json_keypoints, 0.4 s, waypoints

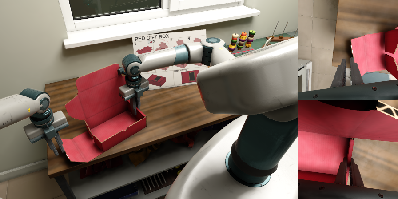R 588 -202 46, 0 -1 -100, -10 -100 1, 8. L 622 167 64, 0 0 -100, -9 -100 0, 13. Base. Camera 35 236 751, 54 -51 -67, -69 -72 0
{"right": {"points": [588.3, -200.8, 166.4, 589.3, -187.6, 46.3, 586.5, -215.9, 46.5]}, "left": {"points": [621.7, 166.7, 184.1, 620.3, 150.9, 64.0, 623.4, 183.7, 64.1]}, "base": [0.0, 0.0, 0.000]}

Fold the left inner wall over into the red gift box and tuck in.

{"right": {"points": [588.9, -199.0, 165.4, 589.4, -188.9, 45.4, 587.5, -208.8, 45.4]}, "left": {"points": [626.3, 219.5, 160.3, 623.4, 183.8, 44.5, 626.6, 217.2, 39.1]}}
